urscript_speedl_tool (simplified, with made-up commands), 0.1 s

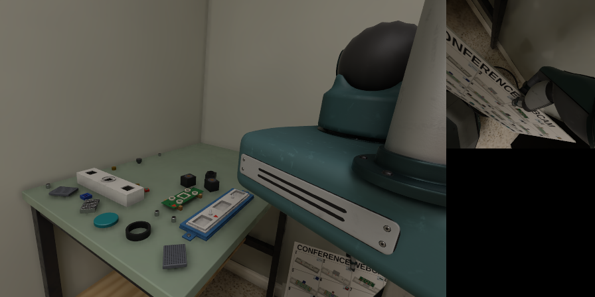R 519 591 679, -11 87 -48, 30 49 82, 0, tips 15 39 124, 21 50 126, 4 52 125. Base. Camera 1133, 2 26 96, 100 -8 0

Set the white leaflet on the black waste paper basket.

speedl(in_tool([0.001, 0.072, -0.008, 0.00, -0.03, -0.05]), a=5)
rq_move(255)
set_thumb([0.000, 0.000, 0.000])
set_index([0.000, 0.000, 0.000])
set_middle([0.000, 0.000, 0.000])
set_base([0.000, 0.000, 0.00])
